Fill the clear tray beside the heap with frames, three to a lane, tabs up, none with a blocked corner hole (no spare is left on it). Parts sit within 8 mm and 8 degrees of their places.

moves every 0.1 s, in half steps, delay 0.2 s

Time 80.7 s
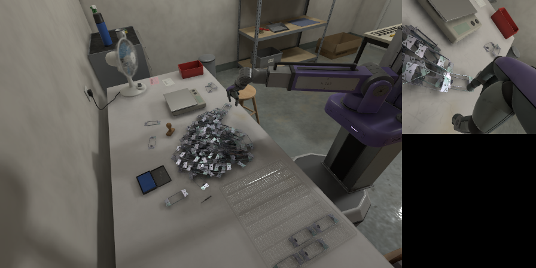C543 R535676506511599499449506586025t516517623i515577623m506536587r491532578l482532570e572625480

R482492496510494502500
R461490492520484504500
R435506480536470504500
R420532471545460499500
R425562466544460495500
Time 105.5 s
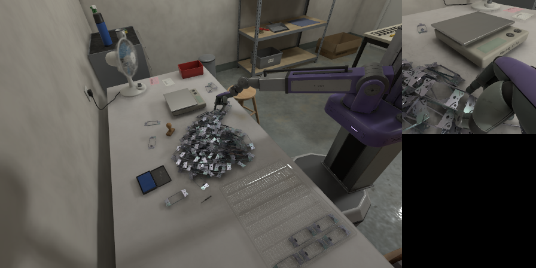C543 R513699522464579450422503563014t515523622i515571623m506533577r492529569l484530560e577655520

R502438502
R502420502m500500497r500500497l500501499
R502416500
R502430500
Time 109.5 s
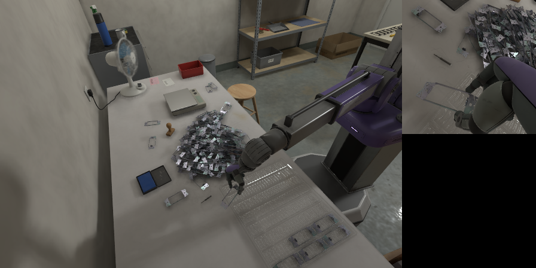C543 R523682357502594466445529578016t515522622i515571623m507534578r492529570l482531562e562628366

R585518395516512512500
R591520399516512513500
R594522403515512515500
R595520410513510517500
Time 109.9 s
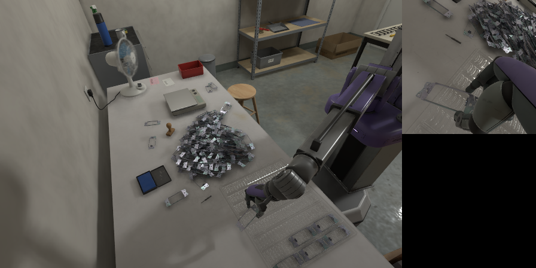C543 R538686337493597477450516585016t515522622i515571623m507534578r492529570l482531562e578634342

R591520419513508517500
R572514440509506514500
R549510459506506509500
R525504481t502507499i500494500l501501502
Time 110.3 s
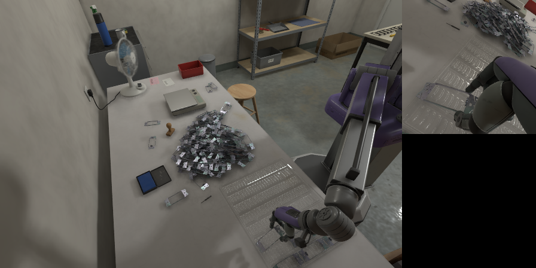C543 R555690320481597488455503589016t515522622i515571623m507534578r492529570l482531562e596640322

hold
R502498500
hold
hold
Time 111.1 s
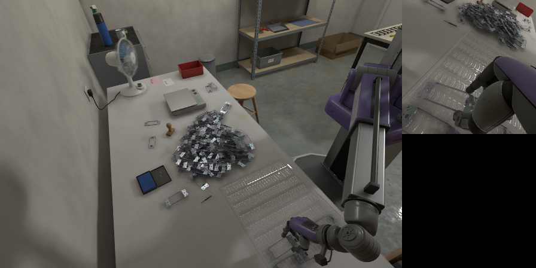C543 R559692316478597490457500590015t516522622i515571623m507534578r492530571l483531563e599642319

hold
Rt499507498r500500499
hold
hold
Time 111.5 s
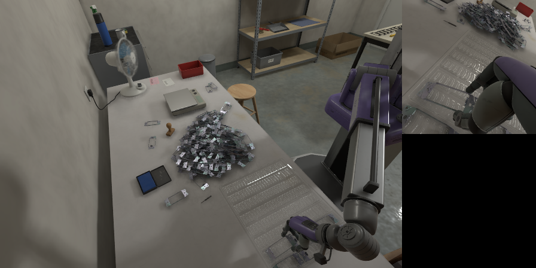C543 R559692316478597490457500590015t516522622i515571623m507534578r492530571l483531563e599642320

R500506502
R498516502502500502500
R498528502
R500530500
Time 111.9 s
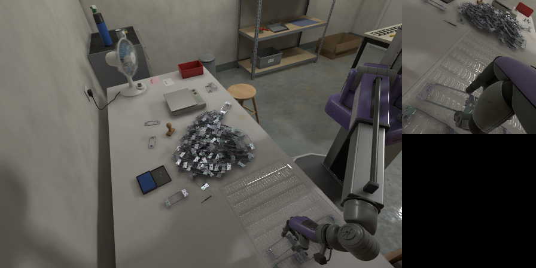C543 R559693316478597490457500590016t515522622i515571623m507534578r492530571l483531563e599643319

R502526502
R504516503
R504506503
hold
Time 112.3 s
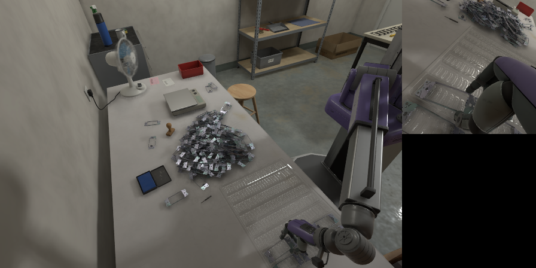C543 R559698316477597490457499590016t515522622i515571623m507534578r492530571l483531563e599648319

hold
hold
R500496502t500503500i500497500r500500499l500500501
Rt500501500i500501500r500499500l499500500
R500494502t500499500r500499500l501500500
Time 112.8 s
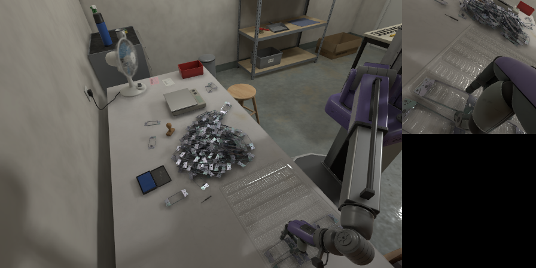C543 R559699316477597490457499590016t515522622i515571623m507534578r492530571l483531563e599649319

Ri500501500r500501500l501500500
R502494502t500499500i500501500r500501500
R502492502t500499500
R502480502t500495500i500505500
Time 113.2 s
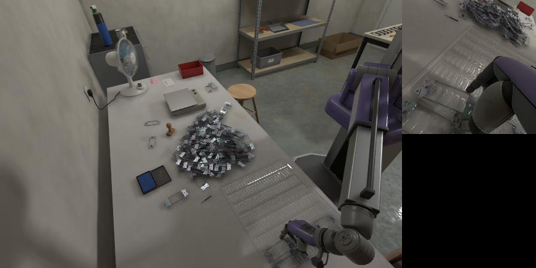C543 R559698316477597490457499590018t515520622i515572623m507534578r492530571l483531563e599648319

R500466502i500506500m500501503r500500503l500500502
R500458502t500497500m499501505r500501503
R500458502t500501500i500501500m499501506r500500504l500500502
R502470502m499501505r499501504l500501506
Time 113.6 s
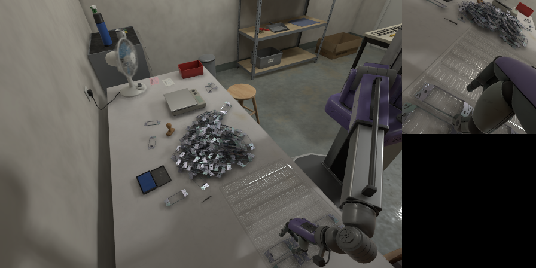C543 R559693316477597490457499590025t515516622i515578623m507535581r492530574l483531564e599644319

Rm500501503
Rm500501502
hold
Rm500501501l500501502
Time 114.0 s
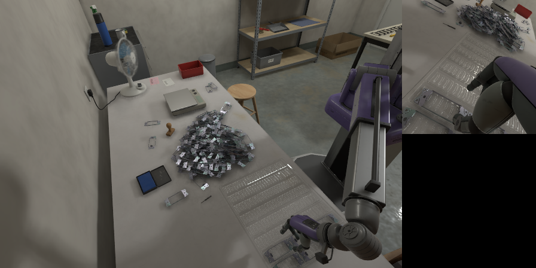C543 R559690316477597490457499590024t515518622i515578623m506536586r491531578l482532569e599641319

B504501500
B516503500
B530507500
R496502499 B540509499
B539509499
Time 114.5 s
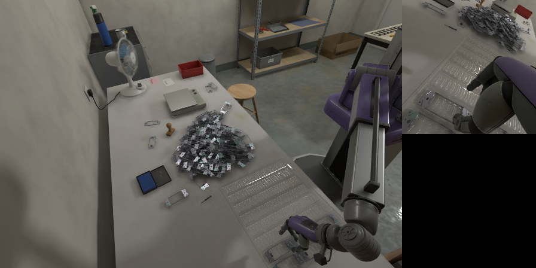C543 R554689314477597490457499590025t515518622i515578623m506537587r491531579l482532570e594641317

B530507500
B514504500
hold
hold
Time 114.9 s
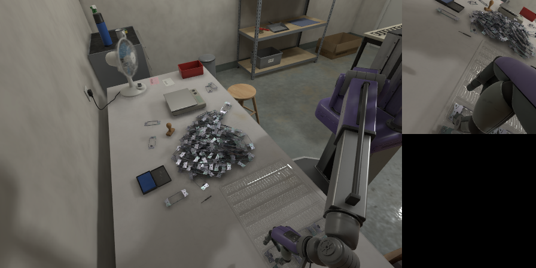C543 R542690308477597491457499590025t515518622i515578623m506537587r491531579l482532570e582641311

hold
hold
hold
hold
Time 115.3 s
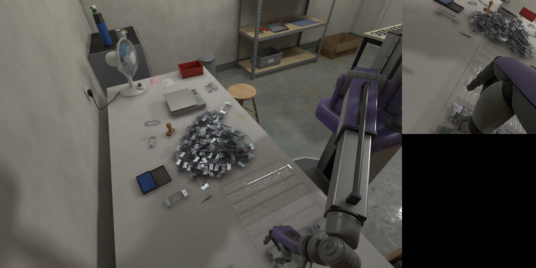C543 R543690308477597490457499590025t515518622i515578623m506537587r491531579l482532570e582641311

R489492514498500498500
R471488529497498495500
R448480554496498491500
R429472573495496487500
R416466591493496484500
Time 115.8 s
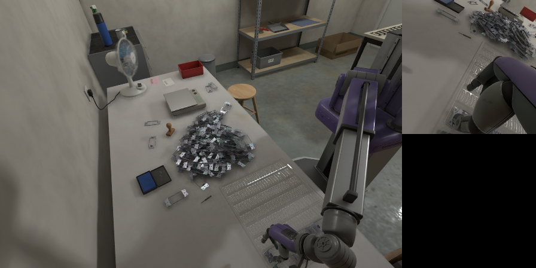C543 R539689311479597489456500590025t515518622i515578623m506537587r491531579l482532570e577638316

R413466600493496484500
R417470605493496486500
R418470607492494488500
R424472611490494488500
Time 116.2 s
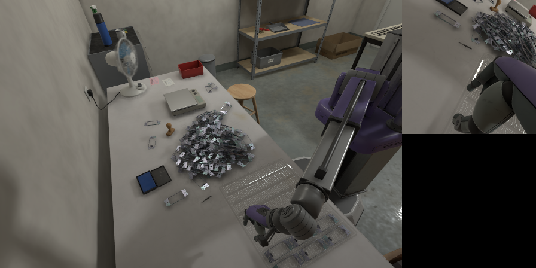C543 R524683328490598485455509589025t515518622i515578623m506537587r491531579l482532570e560631335

R429472614492494490500
R432474619492494490500
R438476622491492492500
R443478623491492492500
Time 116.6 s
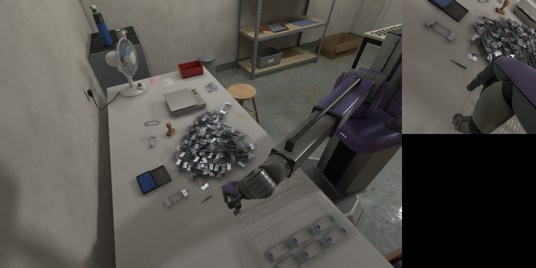C543 R510678349498598479452518586025t515518622i515578623m506537587r491531579l482532570e545625357

R449478626491492494500
R452482629491494494500
R458484630491494496500
R462486631491492496500
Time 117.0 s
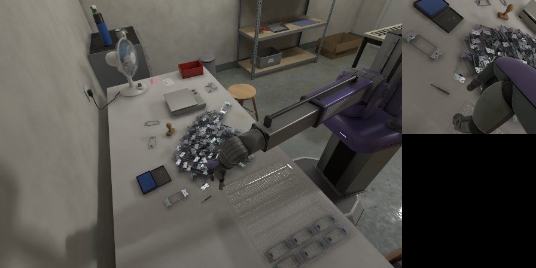C543 R499674373505596473449526582025t515518622i515578623m506537587r491531579l482532570e535620381

R468486634492492498500
R474490635492492498500
R477490636492492498500
R484494636492492500500
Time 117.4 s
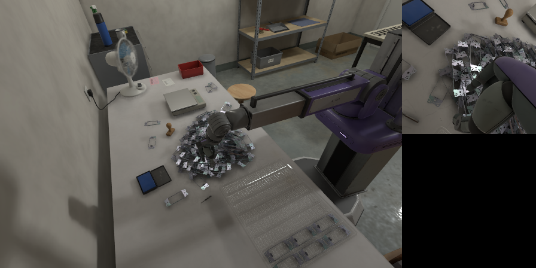C543 R493672394509594468446532578025t515518622i515578623m506537587r491531579l482532570e530619400

R490494637494492501500
R495498638494492501500
R500498635493492503500
R505502634493494503500
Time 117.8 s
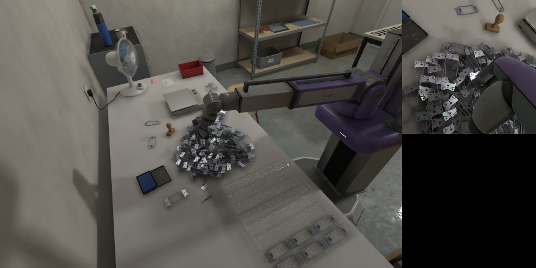C543 R489671424511592463441536572025t515518622i515578623m506537587r491531579l482532570e527617432

R510502637495494503500
R516506636495494503500
R521506633497494505500
R527508632497494505500
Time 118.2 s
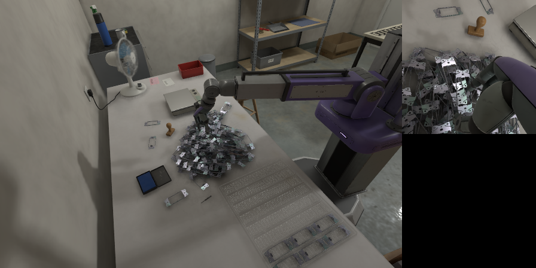C543 R490672449512590459437539568025t515518622i515578623m506537587r491531579l482532570e530618456

R530510629497494505500
R538514631497494505500
R541514627498494508500
R547516626498496508500
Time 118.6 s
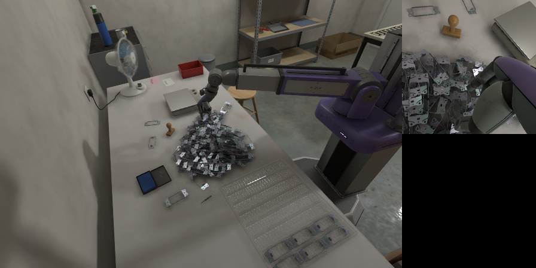C543 R495674475511590457433539564025t515518622i515578623m506537587r491531579l482532570e537621479

R552518623500496508500
R558522623501496506500
R561522617500496508500
R563524609500498508500
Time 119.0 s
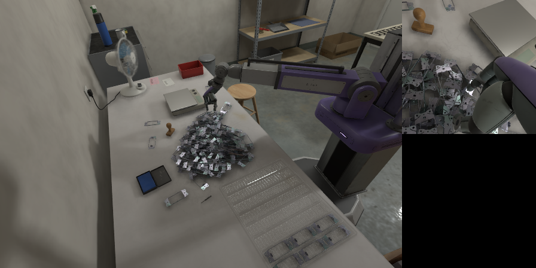C543 R504677499507590456429536561025t515518622i515578623m506537587r491531579l482532570e548625500

R561524601501498506500
R549518578501498504500
R534512554
R517506526502500502500
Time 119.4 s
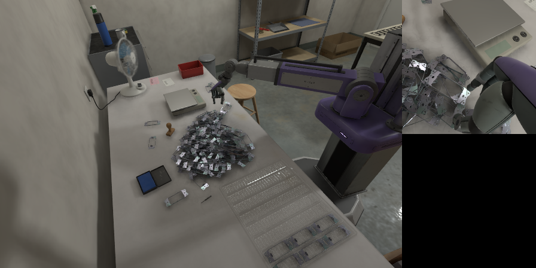C543 R516682519504590456426532559025t515518622i515578623m506537587r491531579l482532570e560630517

R508502510
hold
R500498498
hold
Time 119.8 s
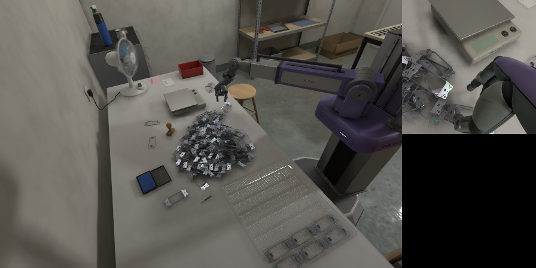C543 R519683525503590456426531559025t515518622i515578623m506537587r491531579l482532570e562631519

hold
hold
R501500496
hold
hold
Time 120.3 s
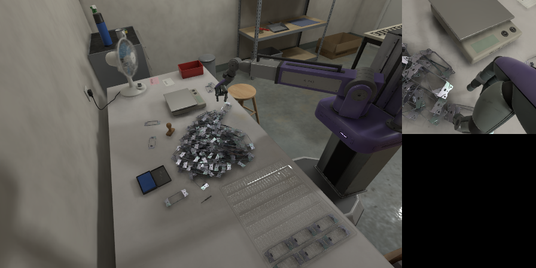C543 R519683524503590456426531560025t515518622i515578623m506537587r491531579l482532570e562631519

hold
R489490494500502510500
R474484488499504524500
R458494475495510542500
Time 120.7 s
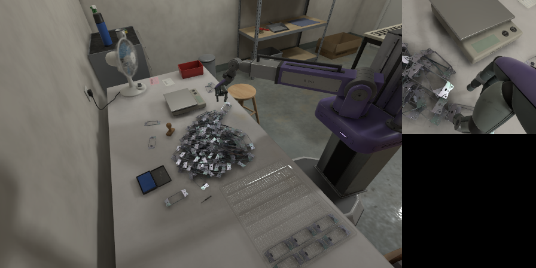C543 R518683524501590456426530560025t515518622i515578623m506537587r491531579l482532570e562631518

R452516467491514553500
R464546466488518549500
R480568471488518536500
R494570480492512521500
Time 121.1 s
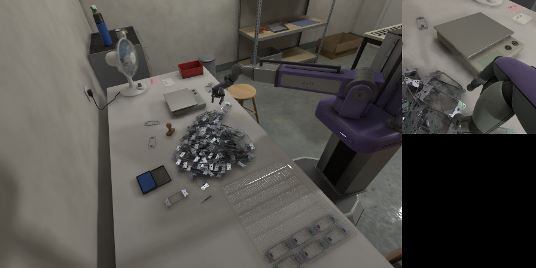C543 R510684519476585454424512564025t515518622i515578623m506537587r491531579l482532570e566636515

R499558487496506509500
R499538494
R499524496
R500512498
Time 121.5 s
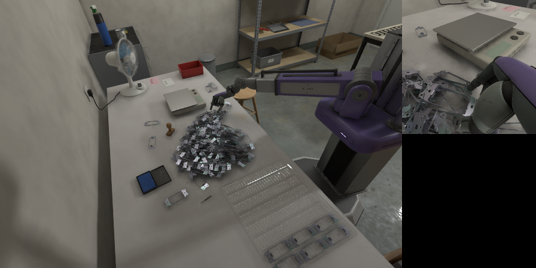C543 R507697515462579452427506568025t515518622i515578623m506537587r491531579l482532570e570653510

hold
hold
hold
Rt500502500i500505500
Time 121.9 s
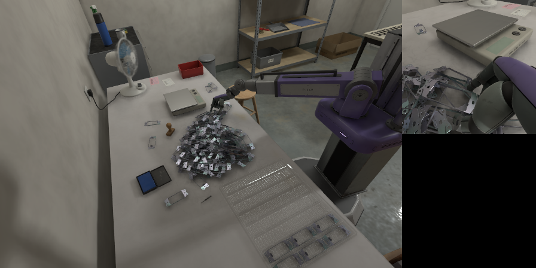C543 R507698515462579452427506568025t515518622i515578623m506537587r491531579l482532570e570654510

Rt500506500i500501500
Rt500509500i500497500
Rt500506500i500493500
Rt500504500
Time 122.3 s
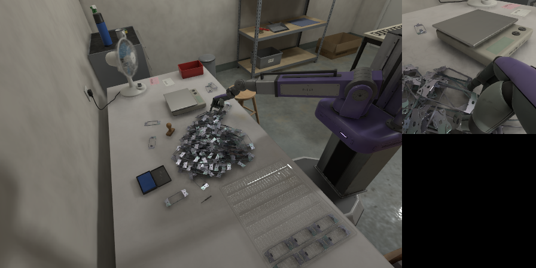C543 R507698515462579452427506568020t515523622i515579623m506537587r491531579l482532570e570654510

Rt500499500i500495500
Rt501504498i501490499m500499499l501500500
Rt501510497i502486499m500498496r501499496l501499497
Rt501514496i502485498l501499496
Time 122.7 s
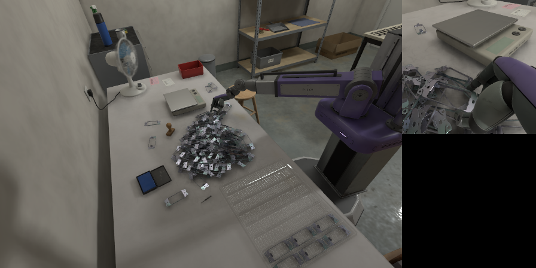C543 R507698515462579452427506568017t515523622i515574623m506537586r491531579l482532570e570654510

Rt501515496i501486498m500498496r500499496l501499496
Rm500498496r500499496l501499496
Rt501513497m500498496r500499496l501500496
Rm500499496r500499496l501500496
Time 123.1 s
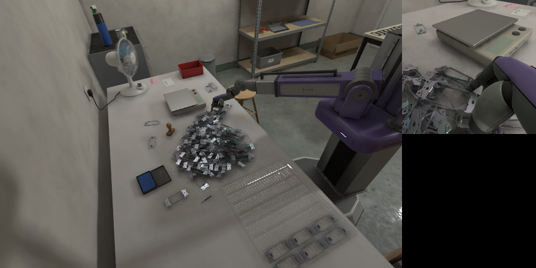C543 R507698515462579452427506568014t515524622i515572623m506534582r492530574l483531565e570654510

Rm500499496r500499496l501500496
Rm500499496r500499496l501500496
Rm500499496r500499496l500500497
R502488500m500499496r500499496l500500498
R502470502m500499496r500500496
R502438502
